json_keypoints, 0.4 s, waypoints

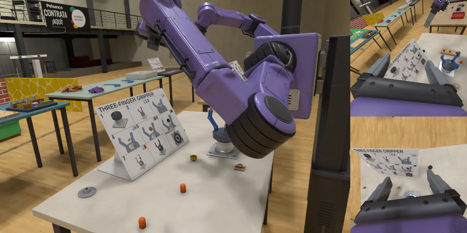R 489 -39 1187, 45 22 -86, 25 -96 -12, 94. L 389 306 1243, 60 -69 -40, -80 -47 -39, 94. Base. Camera -62 925 1242, 52 -81 -28, -85 -52 -5
{"right": {"points": [435.2, -65.8, 1290.4, 474.9, 15.8, 1193.5, 503.3, -93.6, 1179.9]}, "left": {"points": [317.0, 389.1, 1291.4, 343.5, 279.5, 1221.2, 434.3, 332.5, 1265.2]}, "base": [0.0, 0.0, 0.000]}

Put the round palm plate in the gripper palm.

{"right": {"points": [434.3, -65.5, 1291.1, 473.9, 15.9, 1193.9, 502.2, -93.6, 1180.5]}, "left": {"points": [336.0, 398.8, 1259.4, 368.6, 300.5, 1177.8, 453.5, 356.4, 1217.2]}, "base": [0.1, 0.0, 0.000]}
